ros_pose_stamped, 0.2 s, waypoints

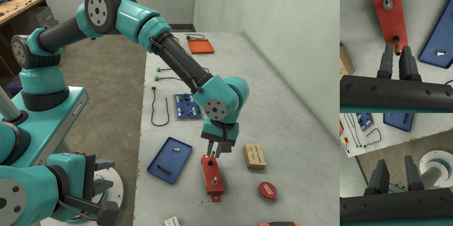R 476 -281 211, 34 63 -70, 2 -75 -66, 30. L 735 -109 86, -6 -25 -97, -97 25 0, 14. Camera 623 -451 565, -6 71 -70, 100 10 2
right_pose: {position: {x: 0.4755, y: -0.2810, z: 0.2112}, orientation: {x: -0.920, y: 0.054, z: -0.166, w: 0.352}}
right_gripper: {position: 0.0296}
left_pose: {position: {x: 0.7351, y: -0.1094, z: 0.0862}, orientation: {x: 0.607, y: -0.784, z: 0.082, w: 0.103}}
left_gripper: {position: 0.0144}

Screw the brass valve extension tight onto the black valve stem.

right_pose: {position: {x: 0.4757, y: -0.2809, z: 0.2111}, orientation: {x: -0.920, y: 0.054, z: -0.166, w: 0.352}}
left_pose: {position: {x: 0.7352, y: -0.1093, z: 0.0862}, orientation: {x: 0.607, y: -0.784, z: 0.081, w: 0.104}}
left_gripper: {position: 0.0194}
